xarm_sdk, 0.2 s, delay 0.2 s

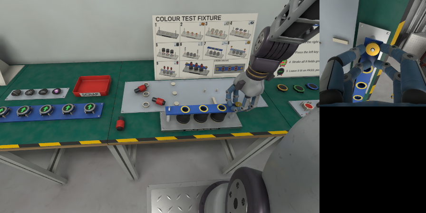R 642 -141 107, 0 0 -100, -96 -28 0, 26, tips 18 -21 147, 18 22 147, -18 9 143, -18 -10 143. Base. Head -4 51. Camera 298 185 546, 63 -4 -78, -7 -100 0
arm.set_servo_cartesian([642.1, -141.1, 106.7, -180.0, 0.0, -73.9])
arm.set_gripper_position(179)
arm.move_thumb(17.8, -20.8, 146.8)
arm.move_index(18.4, 21.7, 146.9)
arm.move_middle(-18.4, 9.0, 143.3)
arm.move_ring(-18.4, -9.9, 143.4)
base.move(0.0, 0.0, 0.0)
head.move(-3.8, 50.8)

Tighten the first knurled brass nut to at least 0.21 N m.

arm.set_servo_cartesian([630.7, -151.9, 106.5, -180.0, 0.0, -18.4])
arm.set_gripper_position(214)
arm.move_thumb(17.8, -24.3, 146.8)
arm.move_index(18.4, 23.4, 147.0)
arm.move_middle(-18.4, 18.9, 145.2)
arm.move_ring(-18.4, -18.8, 145.3)
